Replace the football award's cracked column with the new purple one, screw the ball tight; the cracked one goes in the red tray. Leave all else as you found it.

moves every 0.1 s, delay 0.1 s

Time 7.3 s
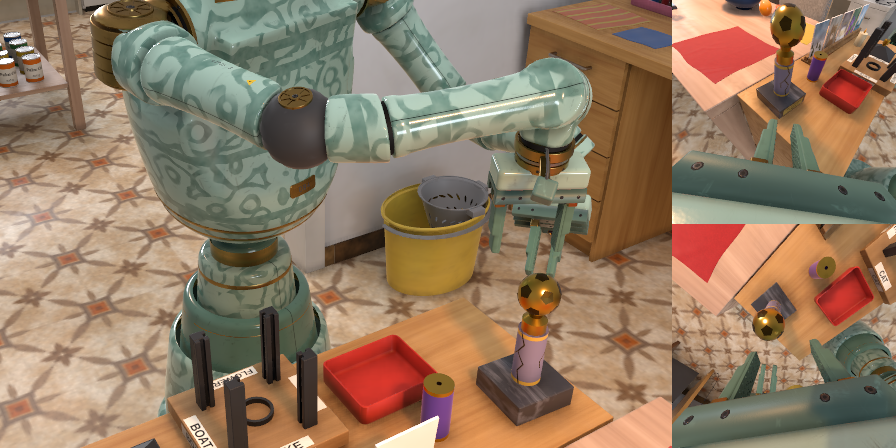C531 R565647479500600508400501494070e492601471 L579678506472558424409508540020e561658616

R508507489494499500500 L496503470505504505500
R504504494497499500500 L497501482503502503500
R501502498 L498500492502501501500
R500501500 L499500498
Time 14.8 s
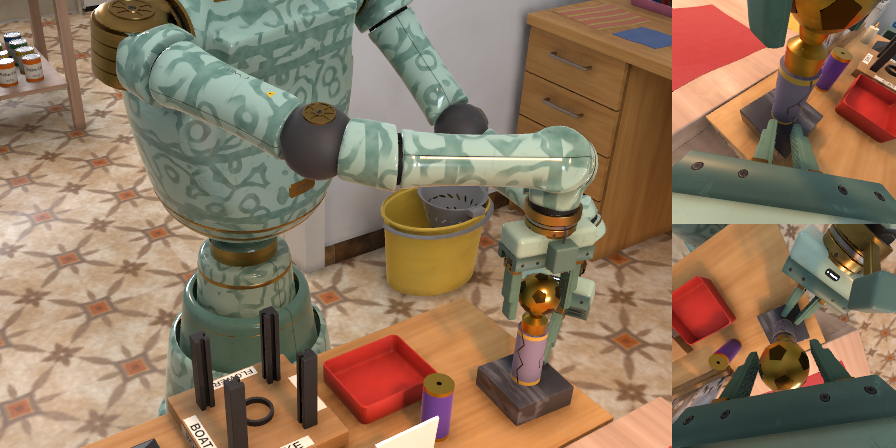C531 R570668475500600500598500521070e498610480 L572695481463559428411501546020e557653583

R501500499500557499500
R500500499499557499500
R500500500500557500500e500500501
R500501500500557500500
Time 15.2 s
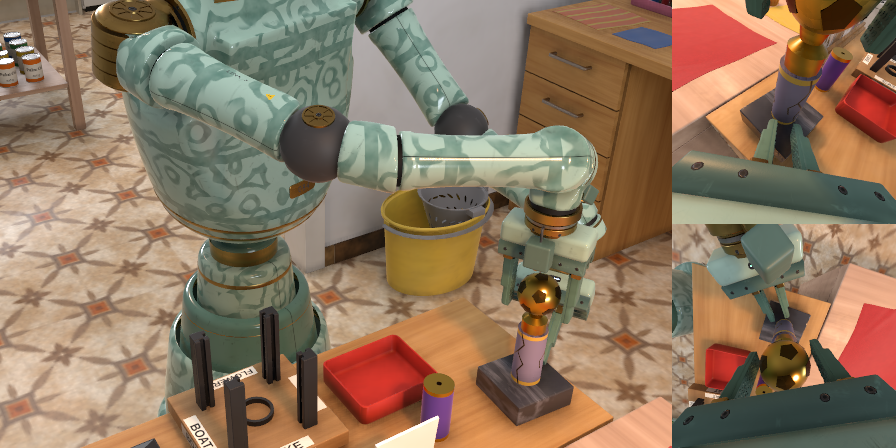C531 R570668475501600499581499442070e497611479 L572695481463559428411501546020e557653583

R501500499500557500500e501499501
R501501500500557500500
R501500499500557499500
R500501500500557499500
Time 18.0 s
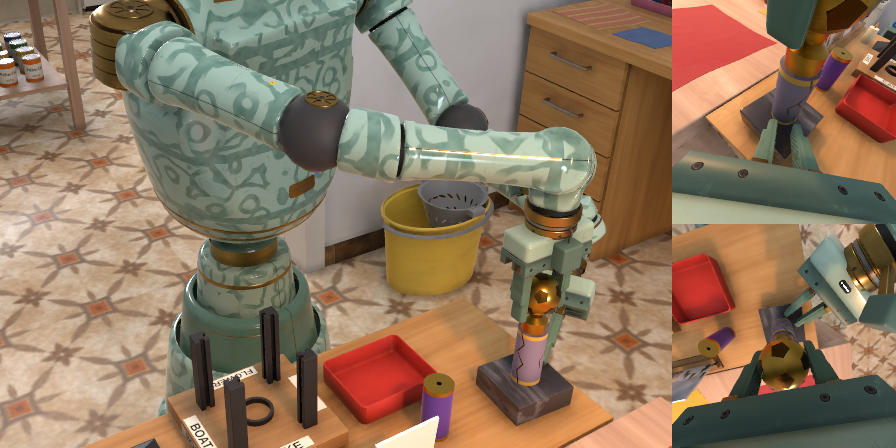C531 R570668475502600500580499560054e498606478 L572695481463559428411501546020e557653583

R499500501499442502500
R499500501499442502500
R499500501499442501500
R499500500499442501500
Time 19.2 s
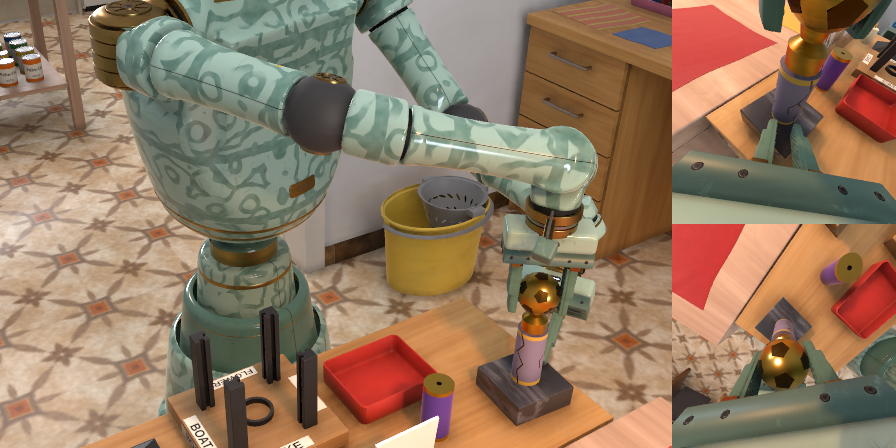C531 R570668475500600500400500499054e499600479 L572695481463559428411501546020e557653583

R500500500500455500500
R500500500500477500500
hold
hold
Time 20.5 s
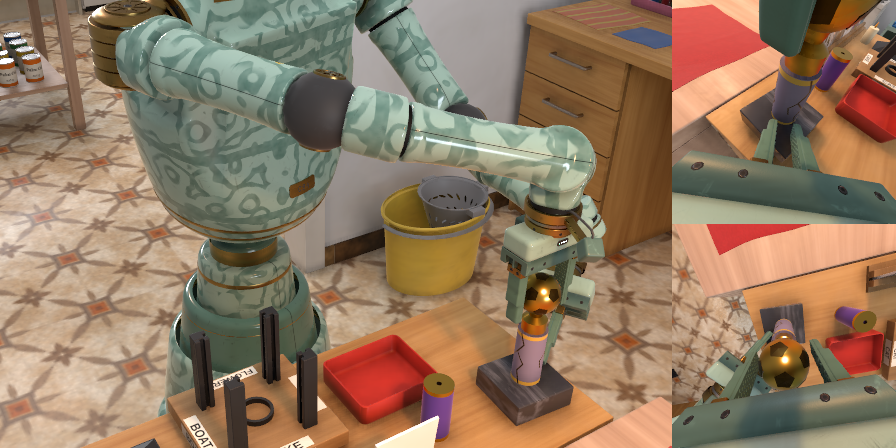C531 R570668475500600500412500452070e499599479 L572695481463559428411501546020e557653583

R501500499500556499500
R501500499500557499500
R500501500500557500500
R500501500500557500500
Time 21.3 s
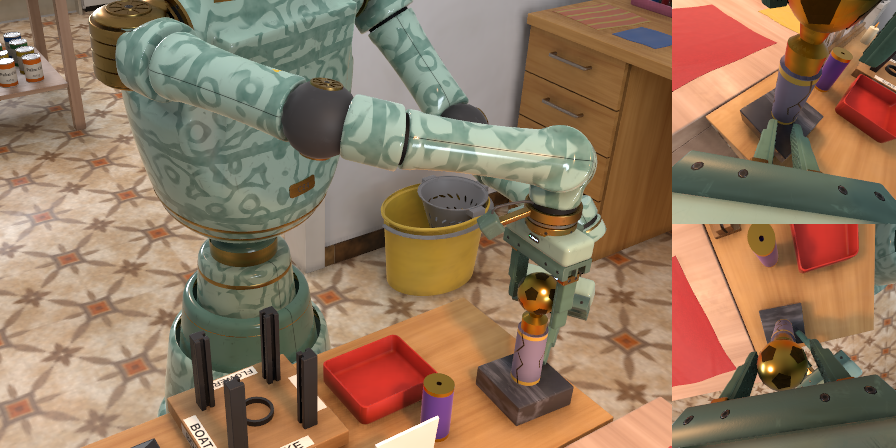C531 R570668475500600500459500591070e498602479 L572695481463559428411501546020e557653583

R500500500500557500500
R501500500500557500500e499507501
R501501499500557500500
R501501499500557499500
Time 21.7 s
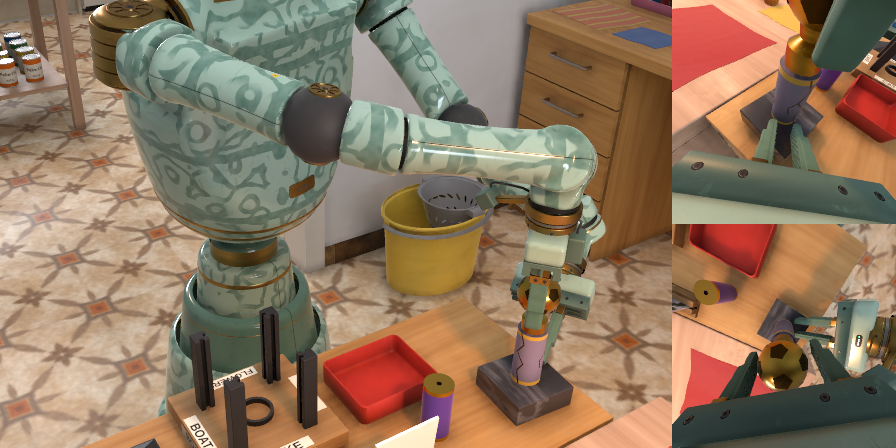C531 R570668475500600500540500592070e498604479 L572695481463559428411501546020e557653583

R500501500499557499500
R500501500499557500500
R501500500500557500500
R501500499500557500500
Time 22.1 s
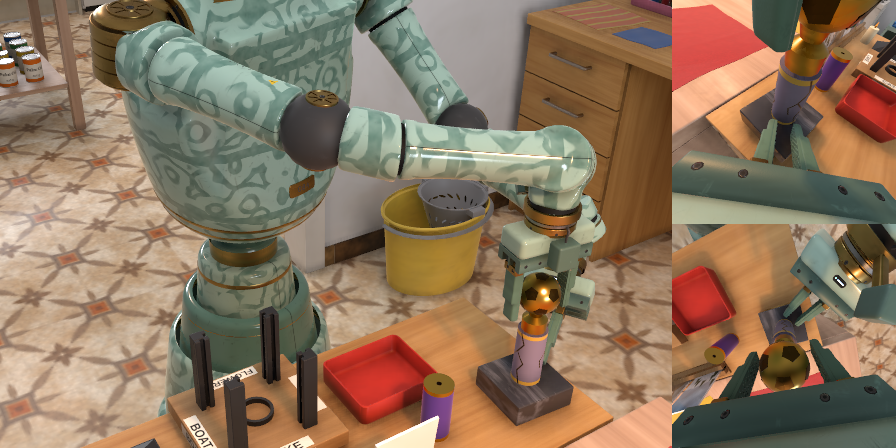C531 R570668475500600499595500532070e498606478 L572695481463559428411501546020e557653583

R500500499500557500500
R500501500500557500500
R501501500500557499500
R501501499500557499500
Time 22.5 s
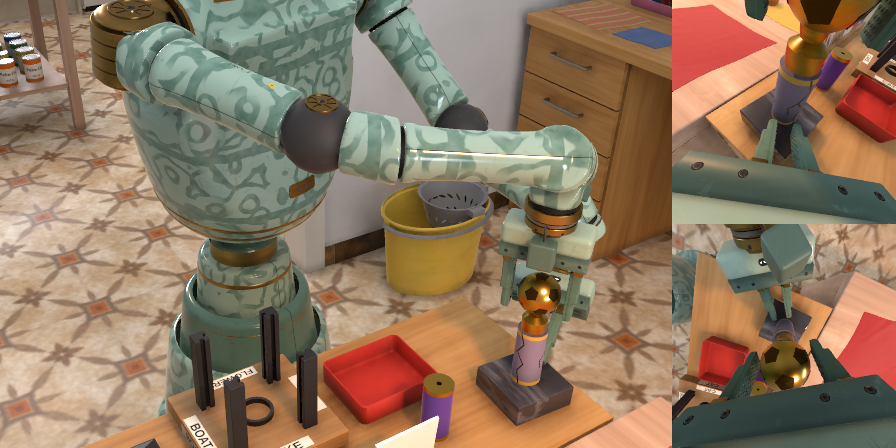C531 R570668475500600500587500451070e498607479 L572695481463559428411501546020e557653583

R500500499500557500500
R500500500500557500500
R501501500500557500500
R501501499500557500500e500507503
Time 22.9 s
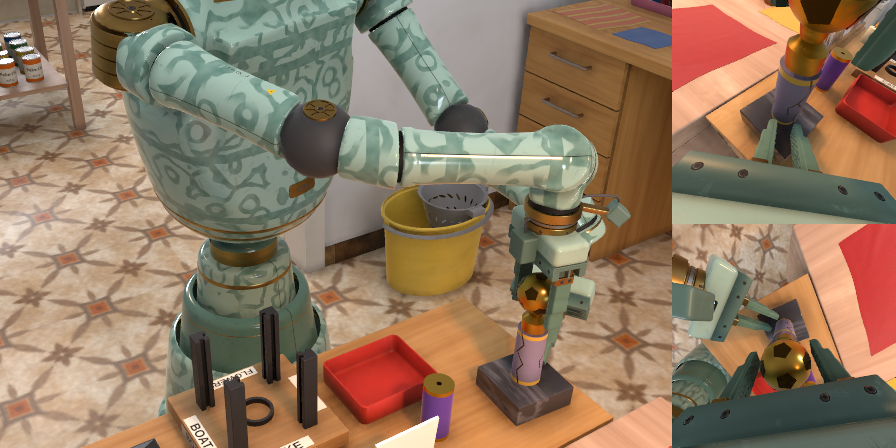C531 R570668475500600500522500402070e498609479 L572695481463559428411501546020e557653583

R500500500500555500500
R500500500500544499500e499512502
R501500500500524499500
R501501500500507500500
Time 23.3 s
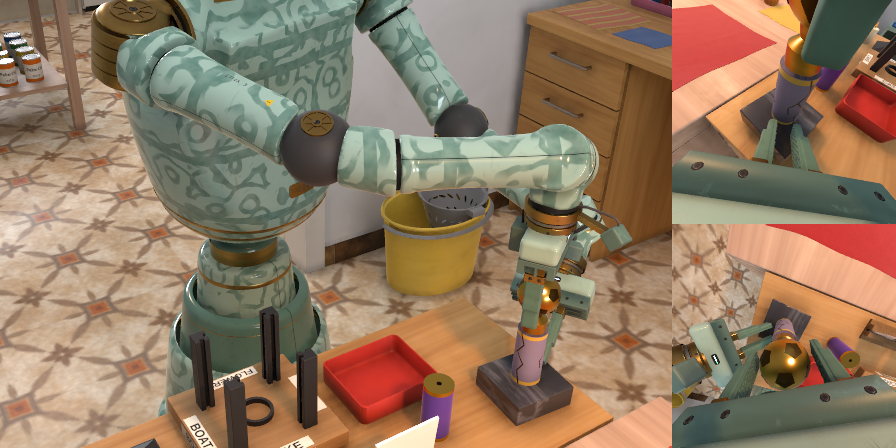C531 R570668475501600500453500412070e498612480 L572695481463559428411501546020e557653583

hold
R500501499500499500474
R500501499
hold
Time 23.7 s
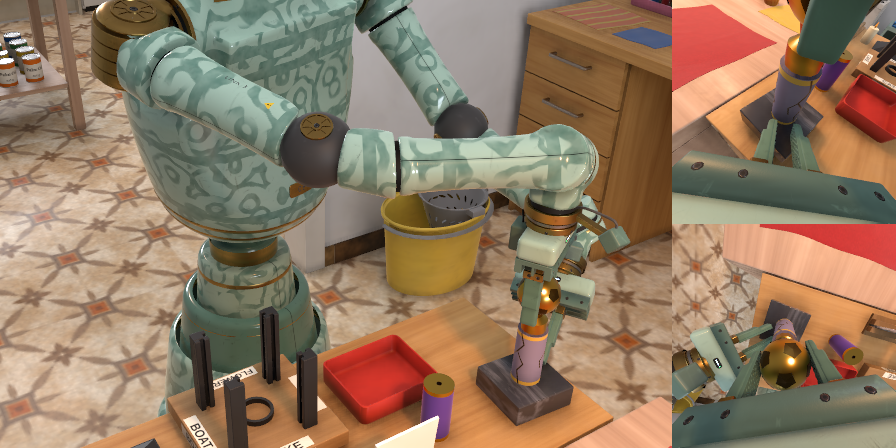C531 R570668475501600500452500413054e498613480 L572695481463559428411501546020e557653583

hold
R501500501500489501500
R501500501500468501500
R501500501500450501500
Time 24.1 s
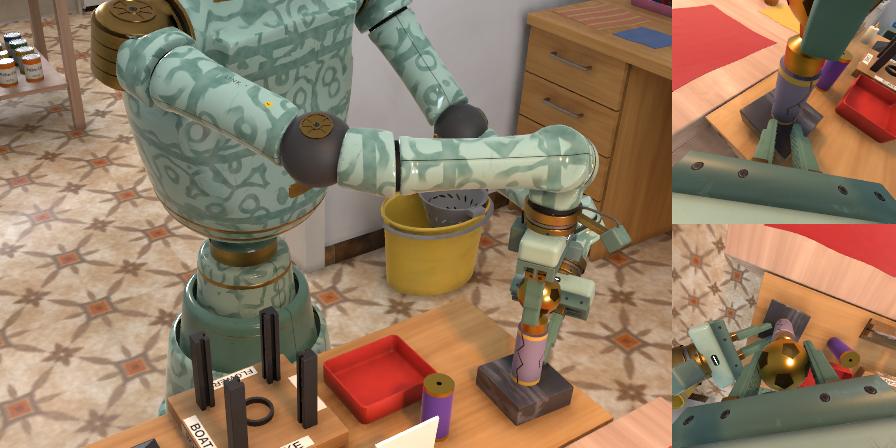C531 R570668475500600500462500407054e498613480 L572695481463559428411501546020e557653583

R501500501500443501500
R501500501500442501500
R501500501500442501500
R501500501500442501500
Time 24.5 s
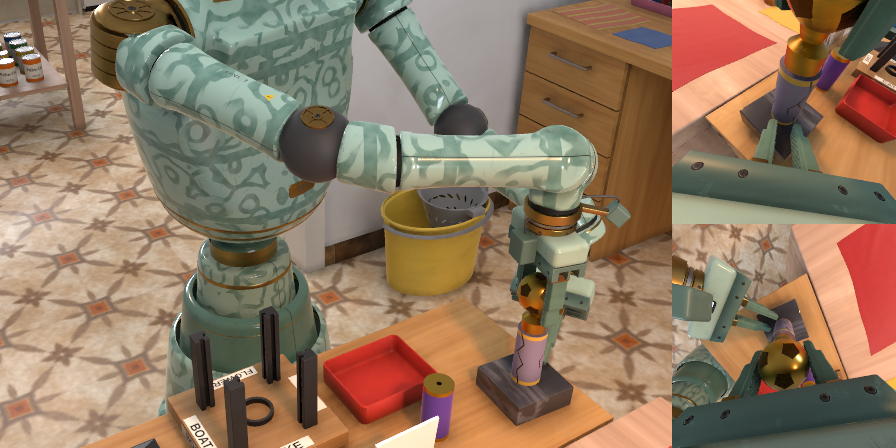C531 R570668475501600500541500409054e497611479 L572695481463559428411501546020e557653583

R501500501500442501500
R501500501500442501500
R501500501500442501500
R500500501500442501500
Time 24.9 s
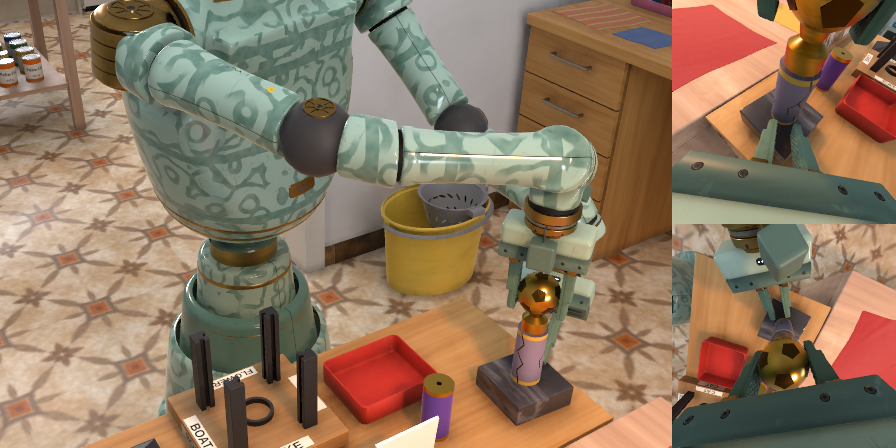C531 R570668475501600500595499469054e498608479 L572695481463559428411501546020e557653583

R500500502500442501500
R500500502500442502500
R500500502500442502500
R500500501499442502500
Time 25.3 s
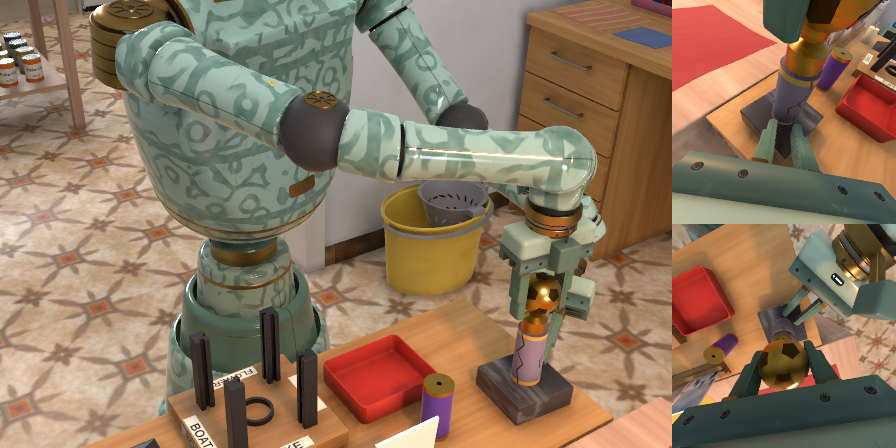C531 R570667475501600500587499550054e498606478 L572695481463559428411501546020e557653583

R500500501499442501500
R500500501499442501500
R500500501499442501500
R500501500499442501500
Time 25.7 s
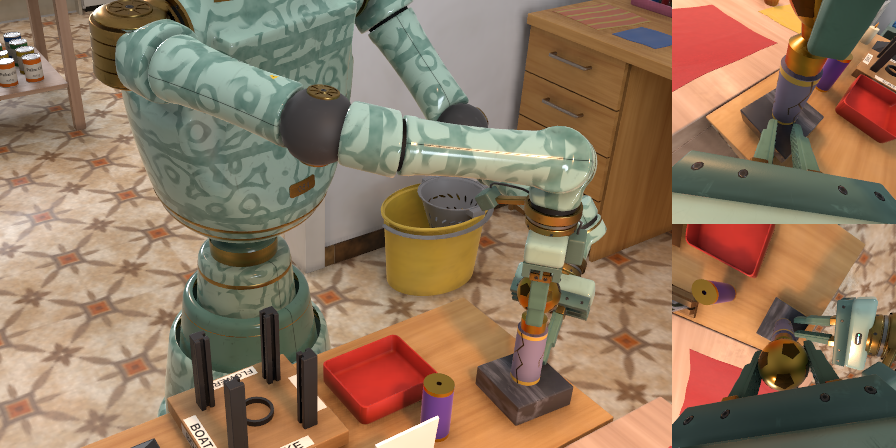C531 R570667475501600501521499598054e498604478 L572695481463559428411501546020e557653583

R500501500499442501500
R500501500498442501500
R500501500498442501500
R500501500499442500500
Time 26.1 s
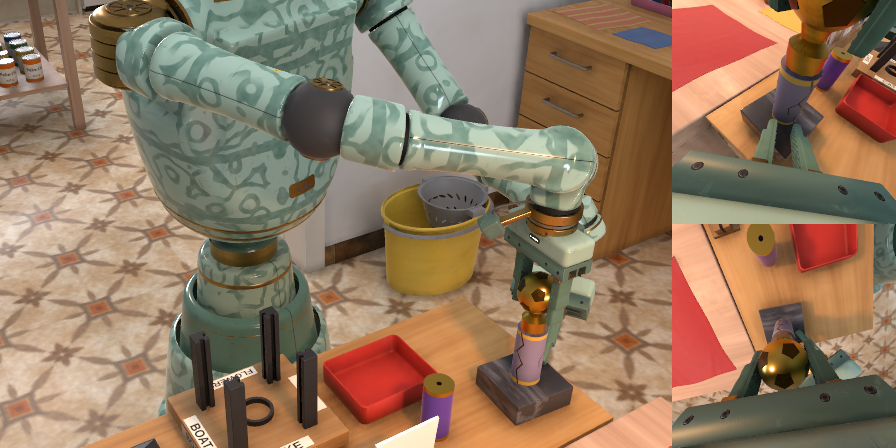C531 R570667475500600501442499581054e498602479 L572695481463559428411501546020e557653583

R500501500499442500500
R500501500500442500500
R500501500500442500500
R500501500500442500500
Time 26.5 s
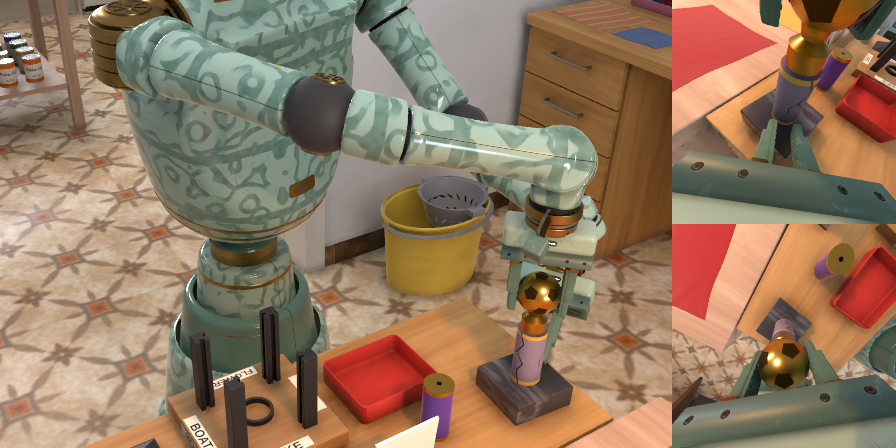C531 R570667475500600500401500511054e499601479 L572695481463559428411501546020e557653583

R501501500500443500500
R501501500500453500500
R501501500500474500500
hold
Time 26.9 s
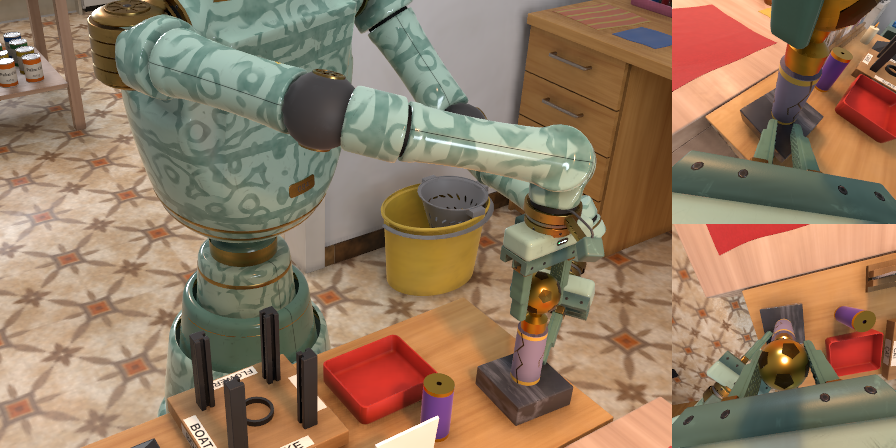C531 R570667475500600500418500442054e499599479 L572695481463559428411501546020e557653583

hold
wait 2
R501501500500500500516
hold
hold
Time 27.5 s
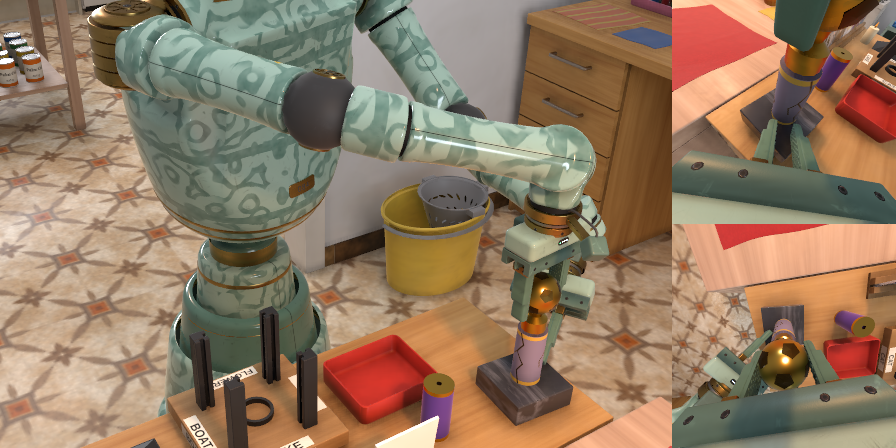C531 R570667475500600500420500440062e499599479 L572695481463559428411501546020e557653583

hold
R500500499500511500500
R500500499500533500500e499505499
R500500499500550500500
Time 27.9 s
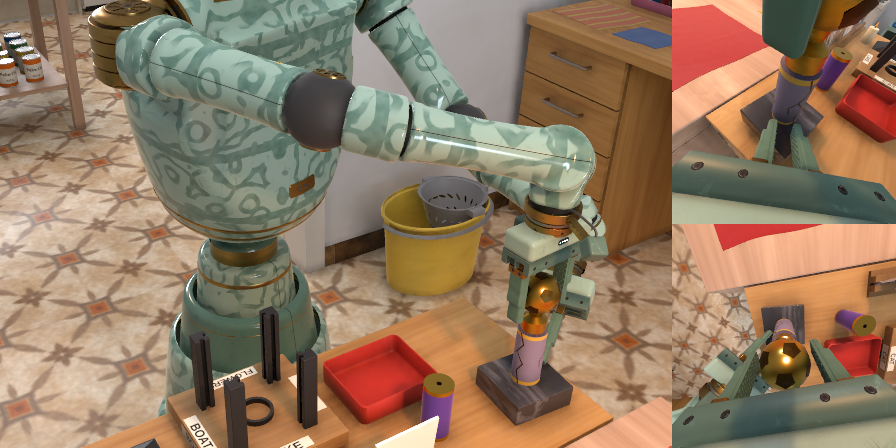C531 R570667475500600500417500445070e499599479 L572695481463559428411501546020e557653583

R501501499500556500500
R501501499500557499500
R501501500500557499500
R500500499500557500500
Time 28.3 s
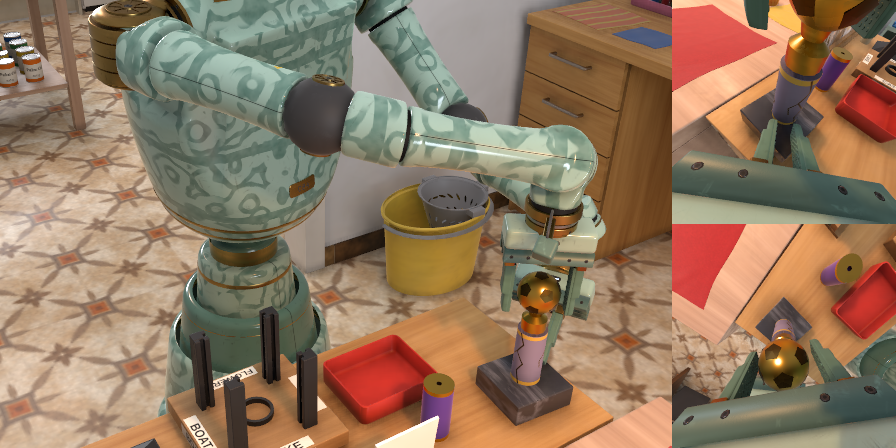C531 R570667475500600500402500519070e499601479 L572695481463559428411501546020e557653583

R500500499500557500500
R501500500500557500500
R501501500500557499500
R501501499499557499500
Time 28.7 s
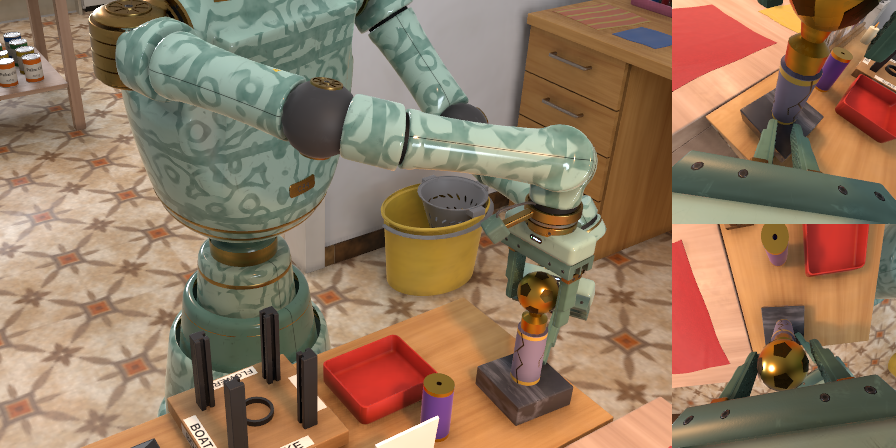C531 R570667475500600500448500585070e498602479 L572695481463559428411501546020e557653583

R500501499499557500500
R500501500500557500500
R501500500500558500500
R501500499500558499500e499507499
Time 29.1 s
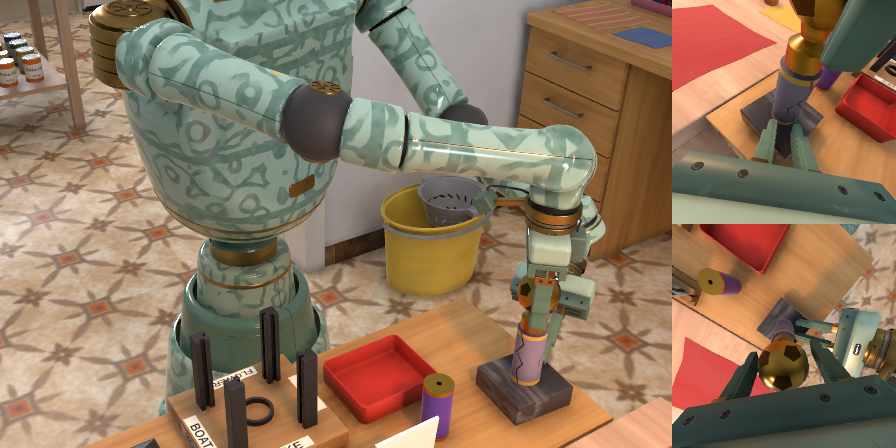C531 R570668475500600500528500596070e498603479 L572695481463559428411501546020e557653583

R500500500500557499500
R500501499500556500500
R501500499500557500500
R501501500500557500500
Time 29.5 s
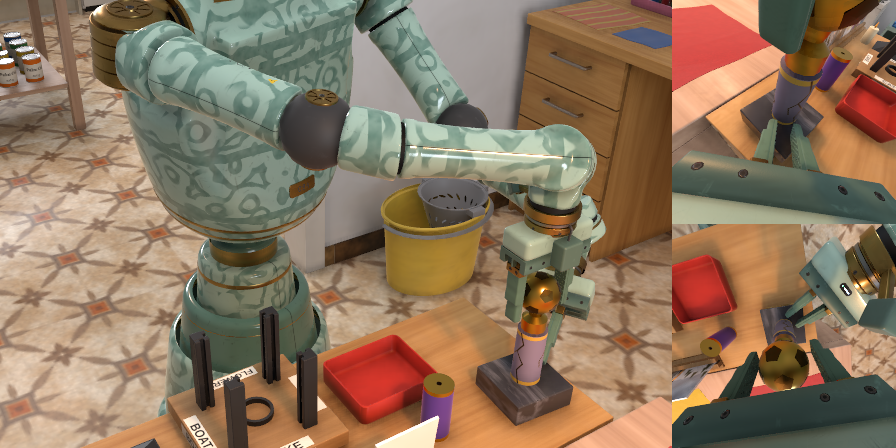C531 R570667475500600500590500543070e498606478 L572695481463559428411501546020e557653583

R500501500500557500500
R500501499500557500500
R501500500500557500500
R501500500500557500500
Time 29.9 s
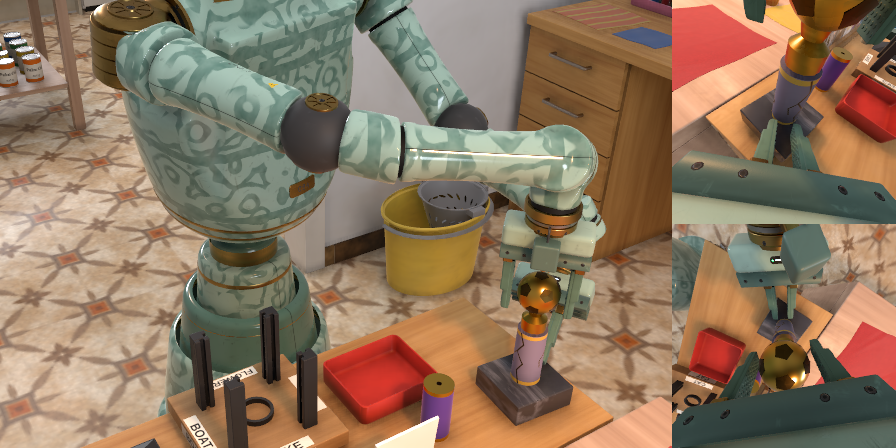C531 R570667475500600500592500462070e498607479 L572695481463559428411501546020e557653583

R500500500499557500500
R500501499499557500500
R500501499500557499500
R501501500500557499500e499509501
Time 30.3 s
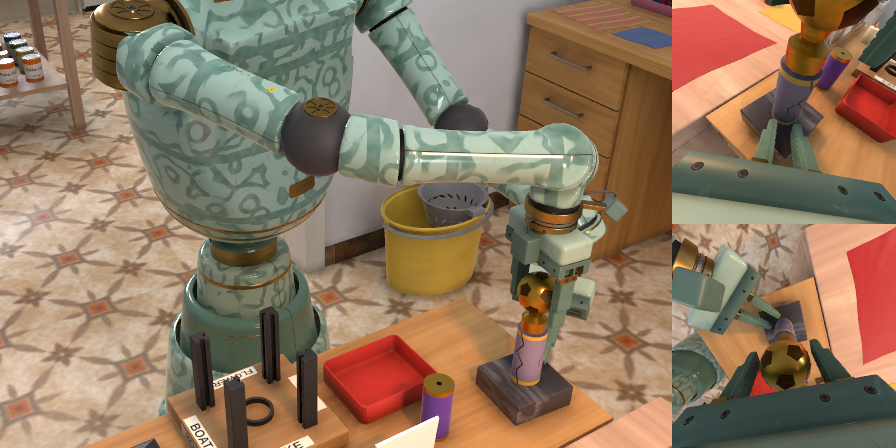C531 R570667475500600499534500406070e498609479 L572695481463559428411501546020e557653583

R501500500500556500500
R501501500500546500500e501510505
R501500499500525500500
R500501500500508500500
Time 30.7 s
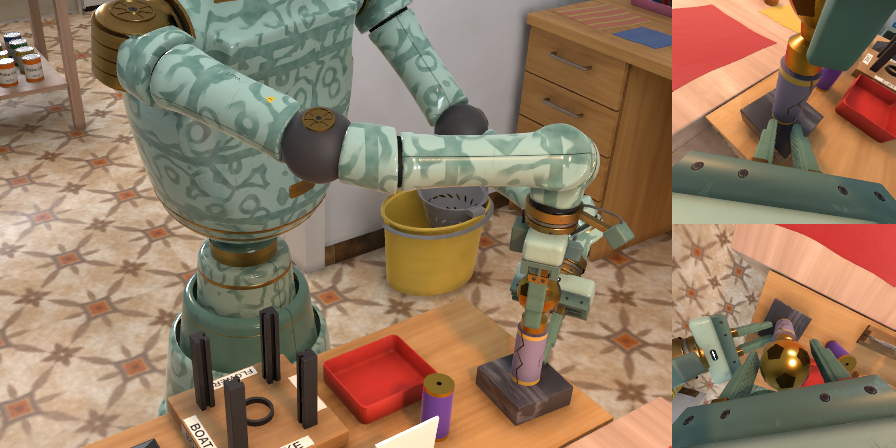C531 R570667475500600500458500409070e498612480 L572695481463559428411501546020e557653583

hold
R500501499500499500474
hold
R501500499500500500500
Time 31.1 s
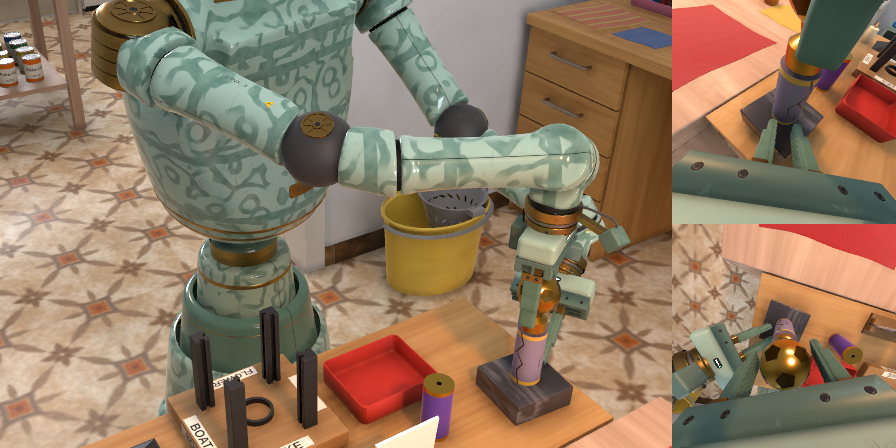C531 R570667475500600500452500412059e498613480 L572695481463559428411501546020e557653583

hold
R501500501500491500500
R501500501500470500500
R501500500500451500500
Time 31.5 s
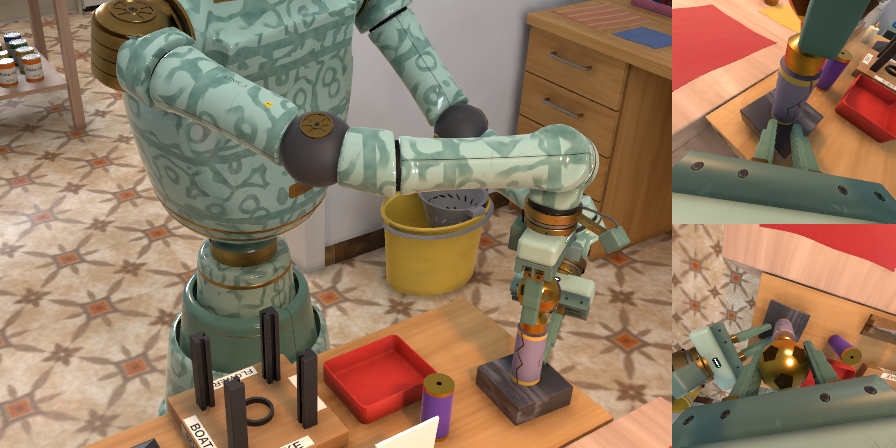C531 R570667475500600500455500410054e498613480 L572695481463559428411501546020e557653583

R501500500500443501500
R501500501500442501500
R501500501500443501500
R501500501500443501500
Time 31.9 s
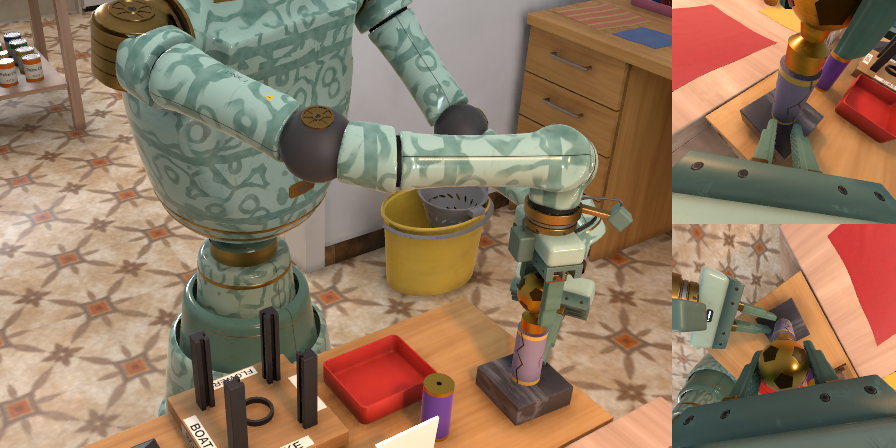C531 R570667475500600500530500405054e497610479 L572695481463559428411501546020e557653583

R501500501500443501500
R501500501500443501500
R501500501500443501500
R500500501500443501500
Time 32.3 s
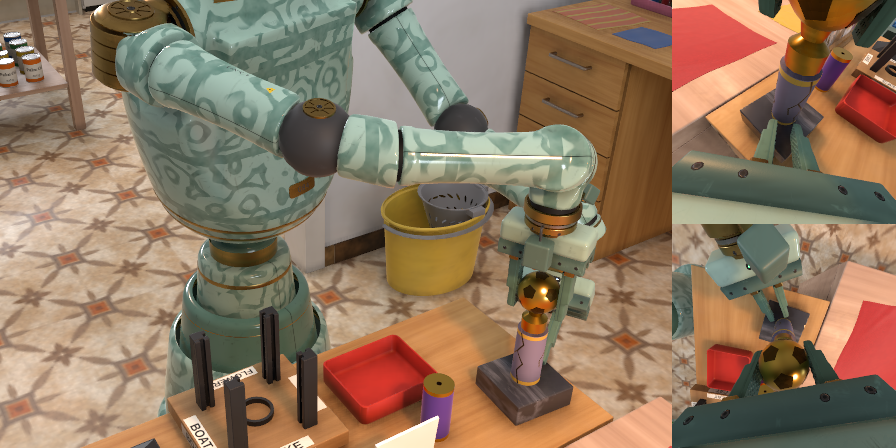C531 R570667475501600500591499458054e497608478 L572695481463559428411501546020e557653583

R500500501500443501500
R500500501500443502500
R500500501500442502500
R500500501500442502500
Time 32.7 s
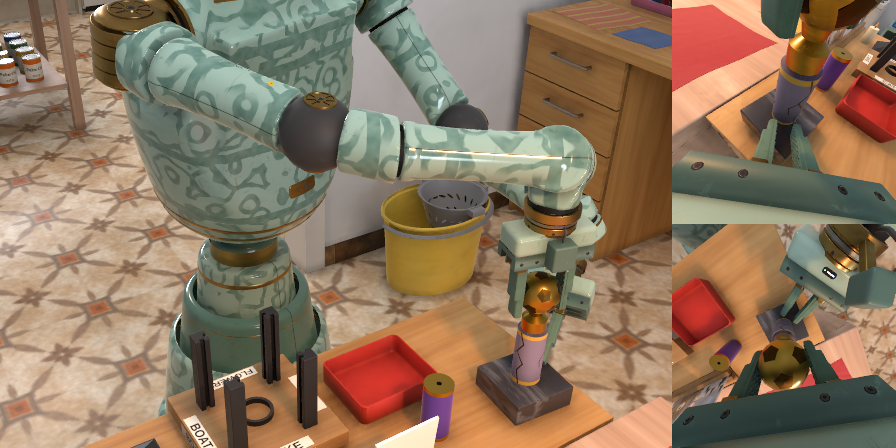C531 R570667475501600500592499539054e497606478 L572695481463559428411501546020e557653583

R500500501499443502500
R500500501499443501500
R500500500499443501500
R500500500499443501500
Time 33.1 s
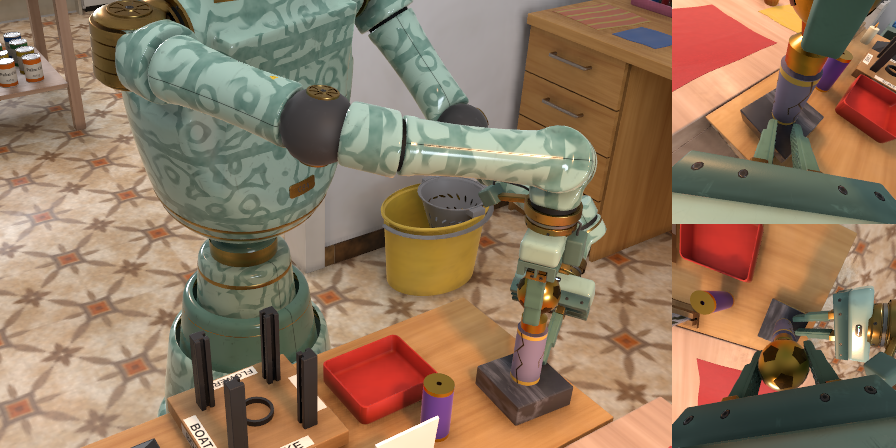C531 R570667475501600501533499595054e498604478 L572695481463559428411501546020e557653583

R500500500498443501500
R500500500498443501500
R500500500499443500500
R501500499499443500500
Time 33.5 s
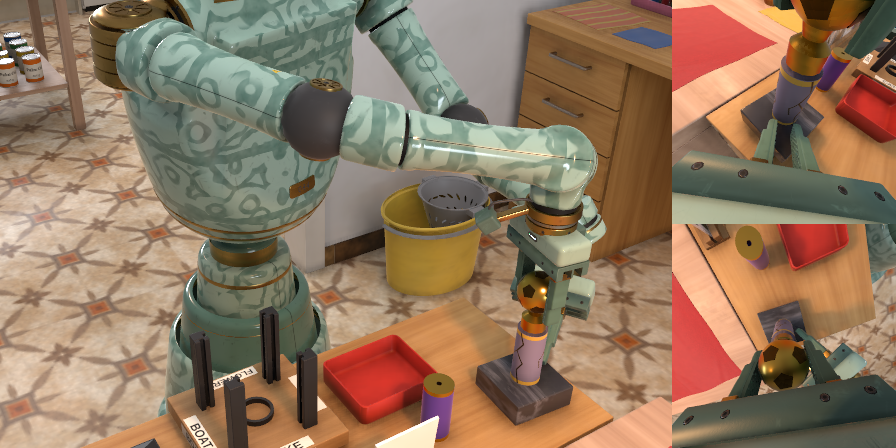C531 R570667475500600501452499588054e498602478 L572695481464559428411501546020e557653583

R501500499499443500500
R501500500499443500500
R501500500500443500500
R501500500500442500500
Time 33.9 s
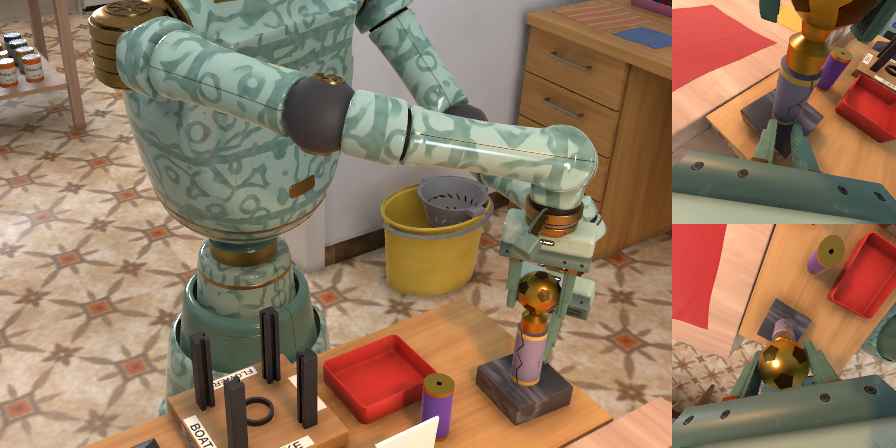C531 R570667475500600500403500523054e499600479 L572695481463559428411501546020e557653583

R501500500500443500500
R501501500500452500500
R501501500500473500500
R501501500500491500500
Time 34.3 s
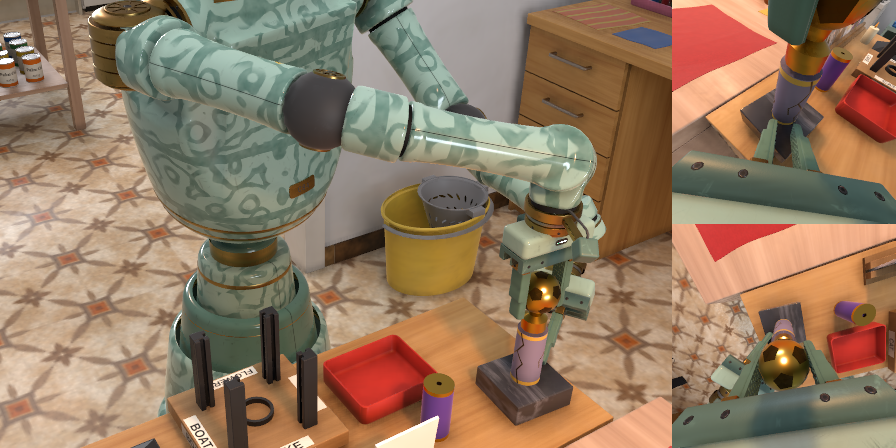C531 R570667475500600500415500447054e499599479 L572695481463559428411501546020e557653583

hold
hold
hold
R501501500500501500516
hold
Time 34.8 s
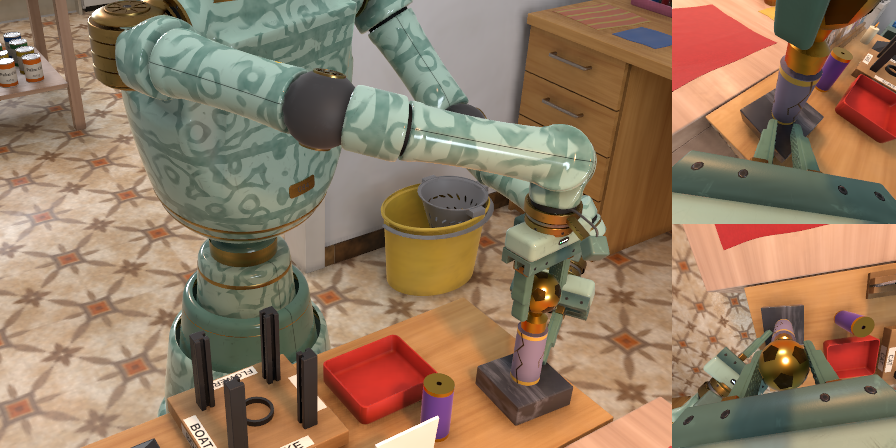C531 R570667475500600500420500440054e499599479 L572695481463559428411501546020e557653583

hold
R500500499500500500500
R500500499500509500500
R500500499500530500500e499505499
